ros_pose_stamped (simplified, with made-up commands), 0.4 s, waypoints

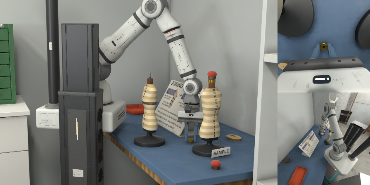R -45 -453 21, 0 0 -100, 3 100 0, 25. Base. Camera -1707 -550 495, 97 19 -17, 19 -98 1
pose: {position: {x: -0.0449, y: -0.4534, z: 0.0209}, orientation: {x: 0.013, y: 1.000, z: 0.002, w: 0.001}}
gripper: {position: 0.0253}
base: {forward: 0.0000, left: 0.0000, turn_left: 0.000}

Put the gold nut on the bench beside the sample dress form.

pose: {position: {x: -0.0455, y: -0.4530, z: 0.0110}, orientation: {x: 0.012, y: 1.000, z: 0.001, w: 0.000}}
gripper: {position: 0.0000}
base: {forward: -0.0001, left: 0.0000, turn_left: 0.000}
